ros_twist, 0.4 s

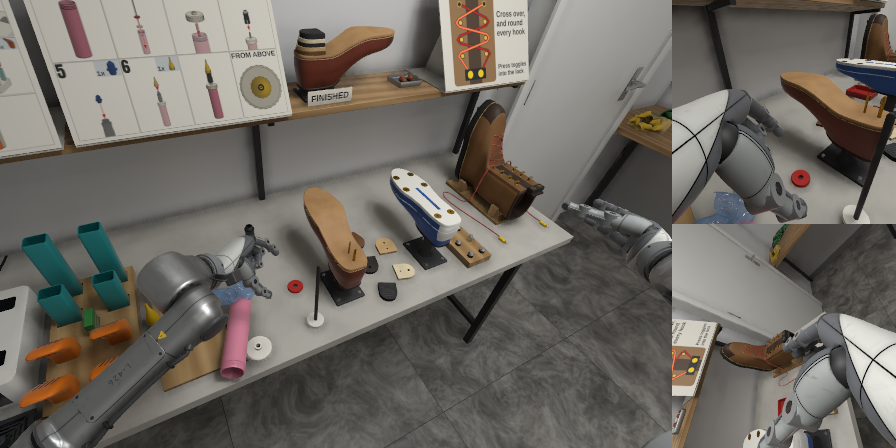R 394 -526 353, 99 4 -12, -1 -93 -37, 104, tips 9 -10 133, 25 112 135, 7 113 135, -11 113 131. L 644 -7 139, -8 -58 -81, -88 42 -21, 56, tips 11 -2 134, 16 -100 136, 6 -47 81, -11 -44 72. Base. Camera 176 118 713, 64 -37 -67, -44 -89 7

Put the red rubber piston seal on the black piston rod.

right_twist: {linear: {x: 0.000, y: 0.000, z: 0.000}, angular: {x: 0.00, y: 0.00, z: 0.00}}
right_gripper: {position: 0.104}
right_thumb: {thumb_x: 0.000, thumb_y: 0.000, thumb_z: 0.000}
right_index: {index_x: 0.000, index_y: 0.000, index_z: 0.000}
right_middle: {middle_x: 0.000, middle_y: 0.000, middle_z: 0.000}
right_ring: {ring_x: 0.000, ring_y: 0.000, ring_z: 0.000}
left_twist: {linear: {x: 0.097, y: -0.091, z: -0.162}, angular: {x: 0.34, y: 0.35, z: 0.26}}
left_gripper: {position: 0.034}
left_thumb: {thumb_x: 0.006, thumb_y: -0.029, thumb_z: -0.025}
left_index: {index_x: 0.000, index_y: 0.034, index_z: -0.028}
left_middle: {middle_x: 0.000, middle_y: 0.000, middle_z: 0.000}
left_ring: {ring_x: 0.000, ring_y: 0.000, ring_z: 0.000}
cmd_vel: {linear: {x: 0.000, y: 0.000}, angular: {z: 0.000}}
